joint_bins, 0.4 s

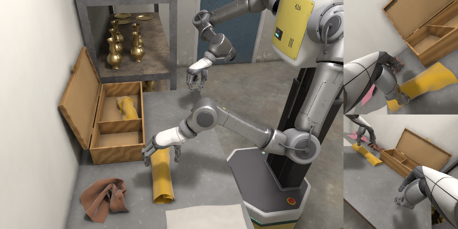R joints 49 45 -86 135 4 -79 97, 481 -30 131, 9 19 -98, 97 21 13, 8, tips 16 33 134, 16 68 136, 7 47 80, -11 43 71. L joints 18 27 -11 104 16 -72 22, 674 341 99, 14 0 -99, -99 0 -14, 87, tips 10 0 134, 25 -103 135, 6 -103 135, -11 -104 132. Torso joints 789. Base. Camera 710 925 742, -9 -78 -61, -99 12 0

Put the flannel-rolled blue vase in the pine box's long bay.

128 128 128 128 128 128 128 19 128 128 128 128 128 128 128 128 128 128 128 128 128 127 127 123 129 130 127 214 128 128 128 128 128 128 128 128 128 128 128 128 128 128 128 128
